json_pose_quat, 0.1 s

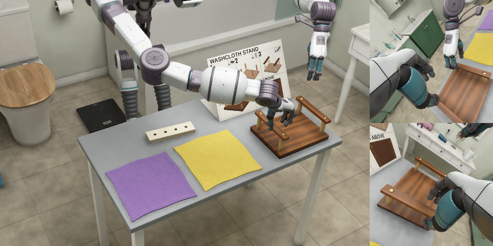R 665 395 949, -4 0 -100, -19 98 1, 50, tips 21 23 153, 34 93 155, 9 93 154. L 575 570 1121, 0 0 -100, -93 37 0, 50, tips 21 -23 153, 34 -93 155, 9 -93 154. Base. Camera 1981 -495 2221, -72 26 -64, 32 95 2
{"right": {"position": [0.665, 0.395, 0.949], "rotation": [0.019, 0.097, -0.995, -0.002], "gripper": 0.050, "thumb": [0.021, 0.023, 0.153], "index": [0.034, 0.093, 0.155], "middle": [0.009, 0.093, 0.154]}, "left": {"position": [0.575, 0.570, 1.121], "rotation": [0.001, 0.560, -0.829, 0.001], "gripper": 0.050, "thumb": [0.021, -0.023, 0.153], "index": [0.034, -0.093, 0.155], "middle": [0.009, -0.093, 0.154]}, "base": [0.000, 0.000, 0.000]}

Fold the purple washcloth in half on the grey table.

{"right": {"position": [0.669, 0.355, 0.952], "rotation": [0.023, 0.077, -0.997, -0.006], "index": [0.034, 0.094, 0.155], "middle": [0.009, 0.092, 0.154]}, "left": {"position": [0.578, 0.557, 1.118], "rotation": [0.001, 0.560, -0.829, 0.000]}}
